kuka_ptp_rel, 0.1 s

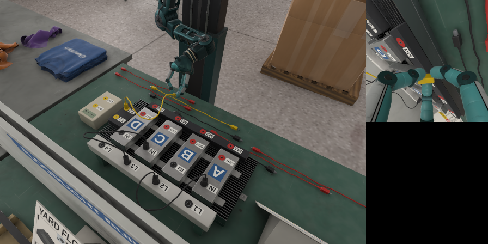R joints -76 -24 117 -67 -104 -44, 305 123 129, 67 14 -73, -47 84 -27, 13, tips 0 -12 150, 13 8 151, -15 9 153. Torso joints 811. Base. Camera 918 548 769, -57 -36 -74, -55 83 3

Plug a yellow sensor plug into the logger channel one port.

PTP_REL {A1 1.85, A2 1.97, A3 -0.87, A4 -0.88, A5 -1.91, A6 4.93}
GRIP(0.0)
